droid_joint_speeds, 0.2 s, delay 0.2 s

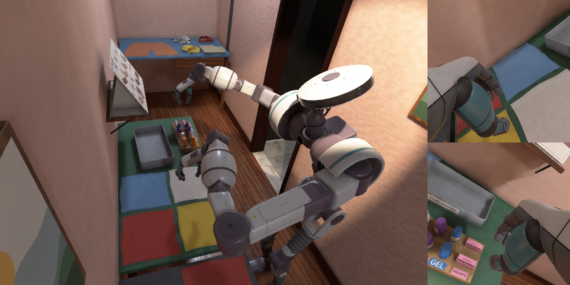R joints -15 67 56 81 86 -71 -29, 452 -876 208, 0 1 -100, 100 0 0, 31, tips 22 32 153, 30 83 154, 6 84 154. L joints 97 11 -88 117 40 -101 95, 551 -199 183, 0 0 -100, -100 8 0, 51, tips 21 -22 153, 30 -93 154, 6 -93 154. Torso joints 496. Base. Camera 758 682 1110, -26 -74 -62, -96 28 7

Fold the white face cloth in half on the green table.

[0.01, 0.01, -0.01, -0.01, 0.00, 0.01, 0.00, 0.74, 0.000, 0.000, 0.000, 0.000, 0.000, 0.000, 0.000, 0.000, 0.000, -0.02, -0.01, -0.01, 0.01, -0.02, -0.01, 0.02, 0.57, 0.000, 0.000, 0.000, 0.000, 0.000, 0.000, 0.000, 0.000, 0.000, 0.000, 0.000, 0.000, 0.00]
